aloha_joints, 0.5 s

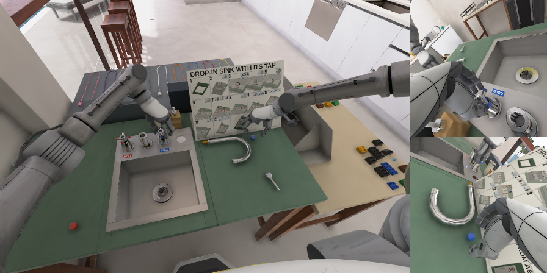R joints 74 74 -104 104 114 -19 -38, 596 -340 896, 0 -1 -100, 50 86 0, 51, tips 13 17 134, 25 84 135, 7 85 135, -11 43 71. L joints 60 21 -41 63 91 -97 -84, 658 56 925, -2 -1 -100, 64 77 -2, 36, tips 14 -24 134, 26 -77 135, 7 -77 135, -11 -43 71. Torso joints 802. Base. Head -12 50. Camera 132 -18 1496, 63 -13 -77, -21 -98 0
[1.046, 0.361, -0.721, 1.105, 1.595, -1.698, -1.462, 0.35, 0.014, -0.024, 0.134, 0.026, -0.077, 0.135, 0.007, -0.077, 0.135, -0.011, -0.043, 0.071, 1.295, 1.299, -1.820, 1.818, 1.993, -0.331, -0.667, 0.49, 0.013, 0.017, 0.134, 0.025, 0.084, 0.135, 0.007, 0.085, 0.135, -0.011, 0.043, 0.071, 0.802, 0.000, 0.000, 0.000, -0.210, 0.872]

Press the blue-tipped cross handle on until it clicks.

[1.044, 0.361, -0.722, 1.104, 1.593, -1.695, -1.464, 0.27, 0.014, -0.027, 0.134, 0.026, -0.073, 0.135, 0.007, -0.072, 0.135, -0.011, -0.043, 0.071, 1.295, 1.299, -1.820, 1.818, 1.993, -0.330, -0.668, 0.50, 0.014, 0.017, 0.134, 0.025, 0.084, 0.136, 0.007, 0.085, 0.135, -0.011, 0.043, 0.070, 0.802, 0.000, 0.000, 0.000, -0.212, 0.870]
